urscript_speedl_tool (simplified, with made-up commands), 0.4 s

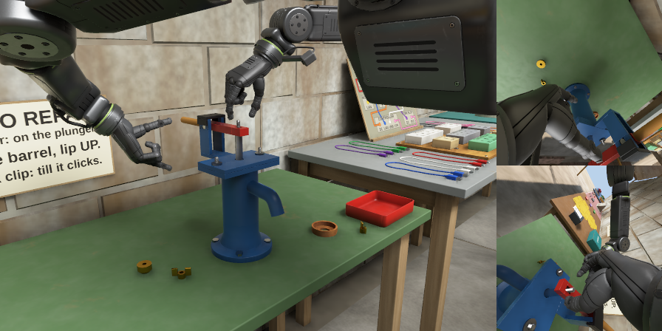R -16 107 775, -17 97 19, -80 -3 -59, 26, tips 13 13 104, 13 65 105, 6 37 62, -8 34 55, -18 33 50. L -173 171 776, 86 10 49, 5 -99 10, 60, tips 12 11 103, 13 -88 104, 5 -36 62, -8 -34 55, -18 -32 50. Base. Camera 414, -1 27 96, 100 2 0

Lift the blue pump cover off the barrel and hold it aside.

right: speedl(in_tool([0.000, 0.000, 0.000, 0.00, 0.00, 0.00]), a=5)
right: rq_move(174)
right: set_thumb([0.000, 0.000, 0.000])
right: set_index([0.000, 0.000, 0.000])
right: set_middle([0.000, 0.000, 0.000])
right: set_ring([0.000, 0.000, 0.000])
right: set_little([0.000, 0.000, 0.000])
left: speedl(in_tool([0.010, 0.003, 0.007, -0.09, 0.13, -0.15]), a=5)
left: rq_move(64)
left: set_thumb([0.000, 0.000, 0.000])
left: set_index([0.000, 0.000, 0.000])
left: set_middle([0.000, 0.000, 0.000])
left: set_ring([0.000, 0.000, 0.000])
left: set_little([0.000, 0.000, 0.000])
set_base([0.000, 0.000, 0.000])
